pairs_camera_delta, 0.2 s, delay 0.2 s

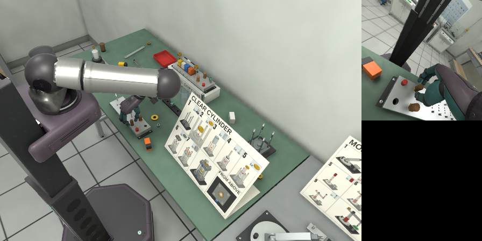R -236 3 1272, -4 67 74, -86 36 -37, 25, tips 15 27 125, 24 66 125, 6 67 125, -10 41 62, -22 40 55. Base. Camera 1009, 0 -66 -75

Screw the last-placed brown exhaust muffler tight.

position x=+0 y=-1 z=+0 rotation rx=-0.5 ry=-43.8 rz=-50.3 grip=-1 thumb thumb_x=+0 thumb_y=+1 thumb_z=+0 index index_x=+0 index_y=+0 index_z=+0 middle middle_x=+0 middle_y=+1 middle_z=+0 ring ring_x=+0 ring_y=+0 ring_z=+4 little little_x=+0 little_y=+0 little_z=+2 | base forward=+0 left=+0 turn_left=+0.0
